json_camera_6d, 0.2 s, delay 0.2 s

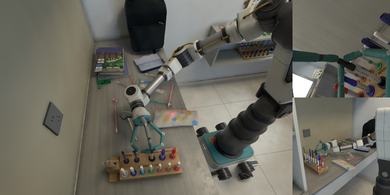R 27 207 523, 30 75 -59, 4 61 79, 13, tips 0 -12 166, 11 6 167, -12 7 167. Base. Camera 697, -3 -61 -79
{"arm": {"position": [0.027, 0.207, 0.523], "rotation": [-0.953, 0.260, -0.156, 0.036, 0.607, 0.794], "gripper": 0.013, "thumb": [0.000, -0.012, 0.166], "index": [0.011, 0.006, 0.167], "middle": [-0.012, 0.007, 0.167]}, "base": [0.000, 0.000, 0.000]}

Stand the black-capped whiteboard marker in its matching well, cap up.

{"arm": {"position": [0.027, 0.212, 0.531], "rotation": [-0.953, 0.260, -0.156, 0.036, 0.607, 0.794], "gripper": 0.000, "thumb": [0.000, -0.011, 0.166], "index": [0.008, 0.004, 0.165], "middle": [-0.009, 0.005, 0.165]}, "base": [0.000, 0.000, 0.000]}
